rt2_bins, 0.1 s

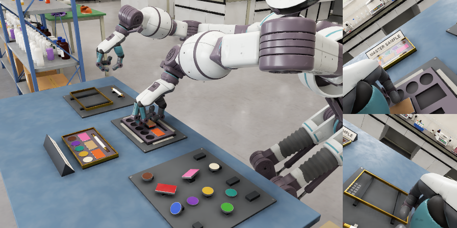R 871 -234 103, 1 1 -100, 95 32 2, 4, tips 24 41 133, 27 75 135, 8 54 93. L 742 131 17, 2 1 -100, -90 -44 -2, 12, tips 24 -34 134, 26 -78 136, 9 -55 79. Camera 834 1115 554, -15 -88 -45, -98 17 0

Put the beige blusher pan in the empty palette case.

0 128 128 128 128 128 128 246 128 128 128 128 128 128 128 128 128 128 129 127 122 128 128 255 128 128 128 128 128 128 128 128 128
